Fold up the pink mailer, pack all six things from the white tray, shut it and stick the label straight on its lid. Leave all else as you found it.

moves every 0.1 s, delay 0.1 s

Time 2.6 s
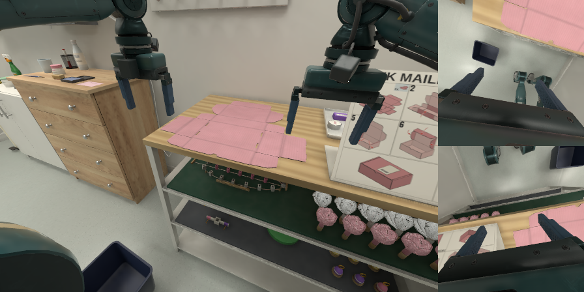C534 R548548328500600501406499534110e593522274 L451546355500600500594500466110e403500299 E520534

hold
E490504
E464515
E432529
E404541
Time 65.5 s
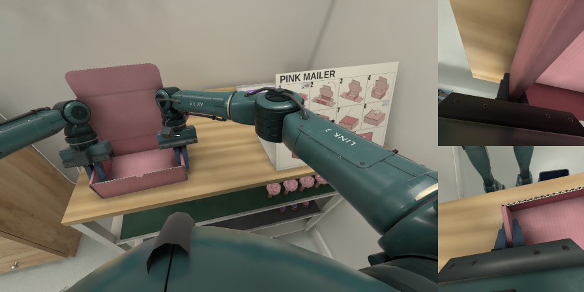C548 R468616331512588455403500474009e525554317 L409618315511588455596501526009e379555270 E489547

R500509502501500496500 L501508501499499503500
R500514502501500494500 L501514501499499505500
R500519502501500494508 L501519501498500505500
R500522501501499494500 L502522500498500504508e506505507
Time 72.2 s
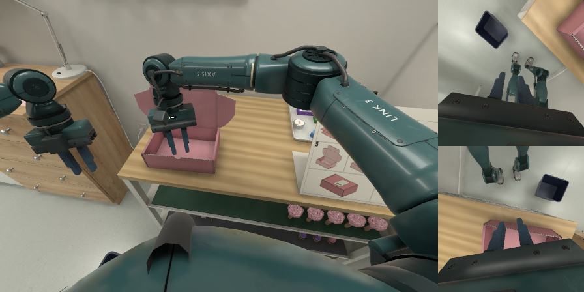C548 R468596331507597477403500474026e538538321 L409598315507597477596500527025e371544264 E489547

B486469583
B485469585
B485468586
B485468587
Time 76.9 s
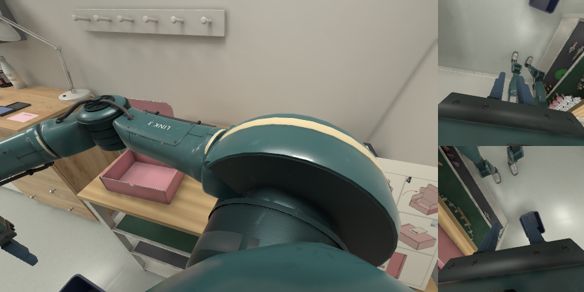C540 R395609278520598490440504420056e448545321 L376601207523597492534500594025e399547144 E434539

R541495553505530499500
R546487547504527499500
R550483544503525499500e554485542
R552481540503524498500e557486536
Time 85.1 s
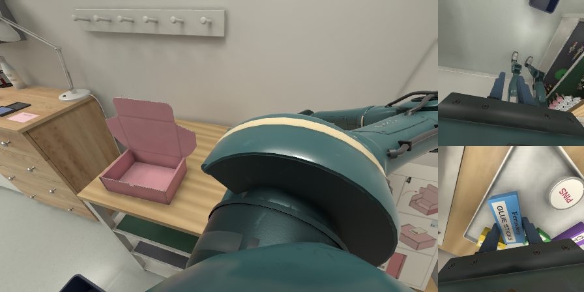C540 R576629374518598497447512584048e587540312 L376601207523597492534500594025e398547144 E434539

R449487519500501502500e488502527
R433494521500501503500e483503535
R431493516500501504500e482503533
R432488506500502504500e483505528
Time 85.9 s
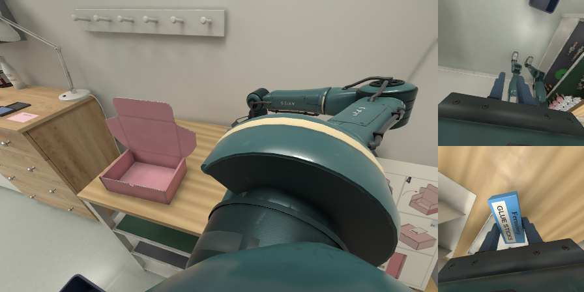C540 R530614380509599496450508586048e576541330 L376601207523597492534500594025e398547144 E434539

R444478467499507502500e487504515
R446478462499508502500e485507516
R448479459499510502500
R449481458499512501500
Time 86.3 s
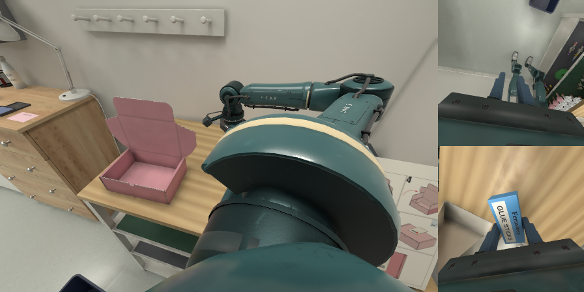C540 R509606368506600495457508590048e570542337 L376601207523597492534500594025e398547144 E434539

R448484458498513499500
R444488461498515498500
R442494467498517497500
R438502478499519497500
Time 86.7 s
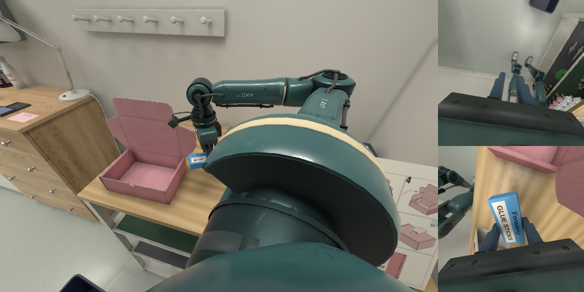C540 R484598349505599491476510597048e556542348 L376601207523597492534500594025e398547144 E434539

R436509490499519497500
R436515503499519496500
R437521514500518496500e434506511
R441525524500516497500e438506504
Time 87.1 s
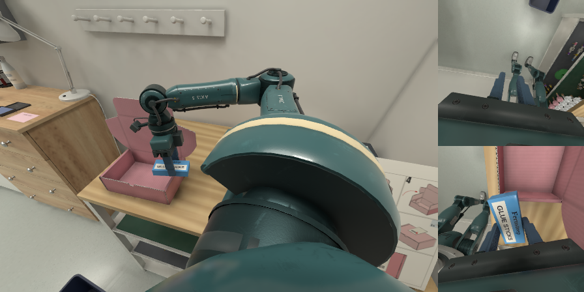C540 R461600342508599488500512599048e528545359 L376601207523597492534500594025e398547144 E434539

R448524528501514498500e447508499
R469516520501508499500e468506498 Le500502500
R488507509501503500500
hold
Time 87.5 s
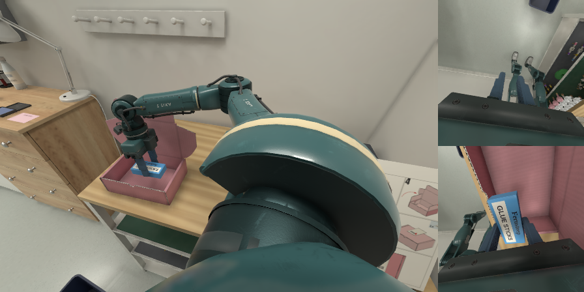C540 R437611351511598484522513597047e506548359 L376602207523597492534500594025e399547144 E434539

hold
hold
hold
R500500501
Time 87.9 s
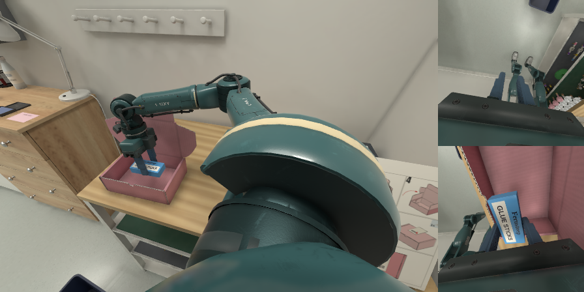C540 R437610352510598485523512597047e506548359 L376601207523597492534500594025e398547144 E434539

hold
R500500501
hold
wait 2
R500513500
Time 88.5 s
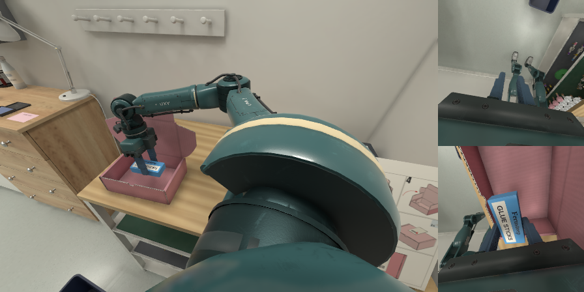C540 R437610352510598485523512597047e506548359 L376601207523597492534500594025e398547144 E434539

R501526500
R501534500
R500532500
R500532500
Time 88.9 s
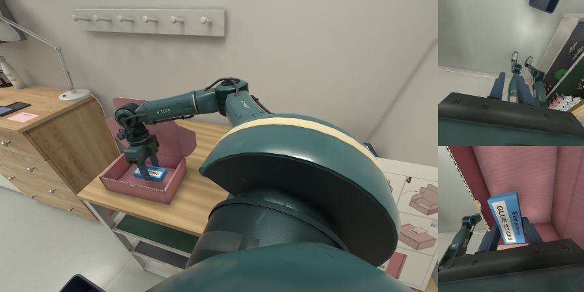C540 R437619352510598485523513597047e505551359 L376601207523597492534500594025e398547144 E434539

R500530500
R501523500
R501514500
R500508500
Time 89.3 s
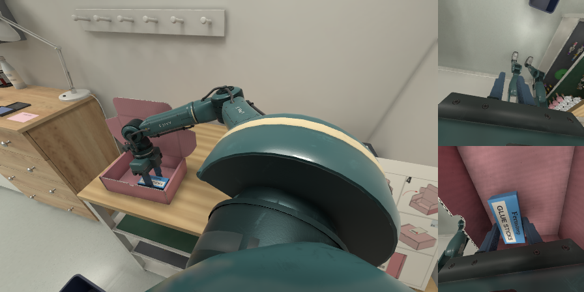C540 R437631352510598485523513597047e503555358 L376601207523597492534500594025e398547144 E434539

R500505500
hold
hold
R500500500
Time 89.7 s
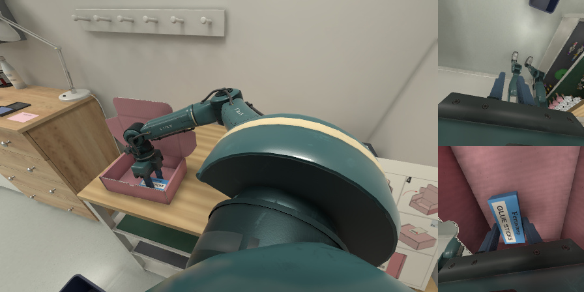C540 R437634352510598485523513597047e503556358 L376601207523597492534500594025e398547144 E434539

hold
hold
hold
R500500499
hold
hold
hold
R500500500500500500514
R500500500500500500507
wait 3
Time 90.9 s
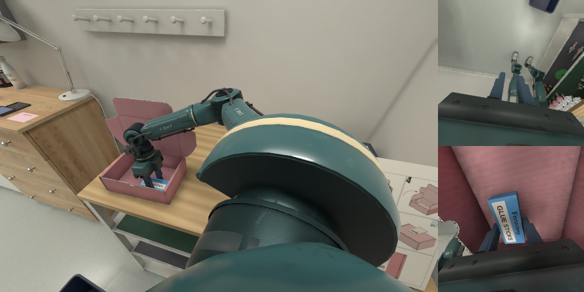C540 R437634352510598485523513597047e503556358 L376601207523597492534500594025e398547144 E434539

hold
hold
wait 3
R500495500
R500487500
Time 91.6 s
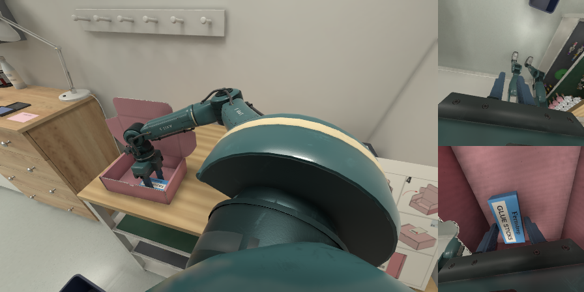C540 R437634352510598485523512597054e503556358 L376601207523597492534500594025e398547144 E434539

R500476500
R500466500
R499459500
R499458499e503484502
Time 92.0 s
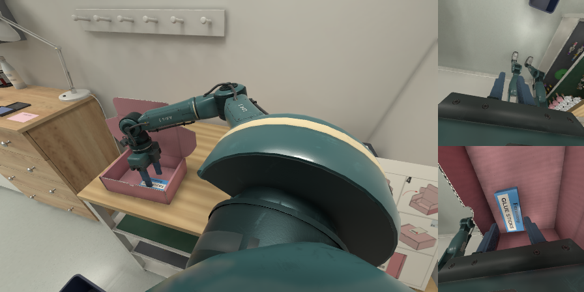C540 R437622352510598485523512597054e505553359 L376601207523597492534500594025e398547144 E434539

R512464493500504500500
R536476480499510501500
R555486471498514502500
R561489469498517502500
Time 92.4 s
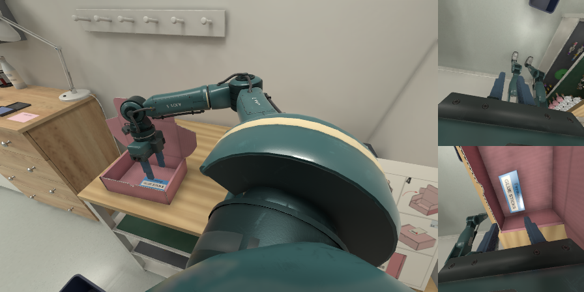C540 R447610347507598484531513594054e514548360 L376601207523597492534500594025e399547144 E434539

R561490471497519501500
R562491474496520501500
R564494479496523501500e577490468
R567497484495526502500e579492454
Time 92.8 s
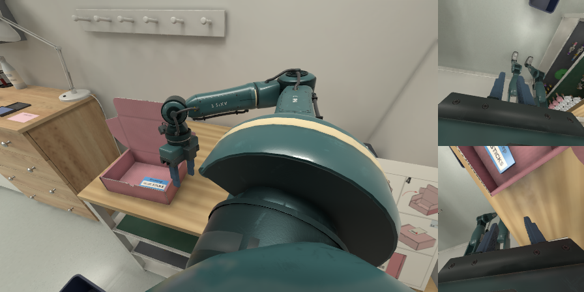C540 R469606337500598480552517584054e543544355 L376601207523597492534500594025e398547144 E434539

R566502495493530501500
R562507510492533500500
R556514526492533499500e542492450
R547519541493531498500e523497469
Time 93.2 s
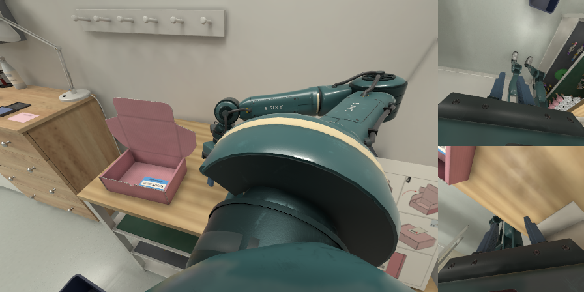C540 R496606335489596474581524554054e574539333 L376601207523597492534500594025e398547145 E434539

R541522550494527496500e508500489
R537523554496523495500e498502503
R539522554498520494500e494502509
R543519551500516493500e494502509
